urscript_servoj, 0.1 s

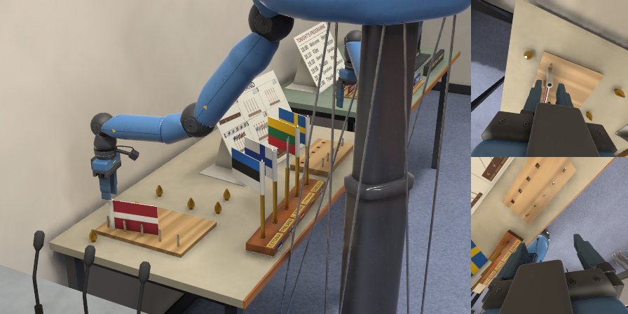R joints 20 21 95 0 -115 -20, 519 -373 1033, 0 0 -100, 0 -100 0, 94. L joints 40 29 56 0 -86 6, 483 552 899, 0 0 -100, 72 -70 0, 31. Torso joints 817. Base. Camera -1423 1076 1865, 82 -41 -40, -45 -89 -1
servoj([0.3446, 0.3598, 1.6530, -0.0002, -2.0102, -0.3445]) # right
rq_move(0) # right
servoj([0.6971, 0.5142, 0.9808, 0.0021, -1.4934, 0.1010]) # left
rq_move(170) # left
set_torso([0.817])
set_base([0.000, 0.000, 0.0000])

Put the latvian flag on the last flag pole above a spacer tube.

servoj([0.6959, 0.5165, 0.9596, 0.0017, -1.4743, 0.1015]) # left
set_base([0.000, 0.000, 0.0001])
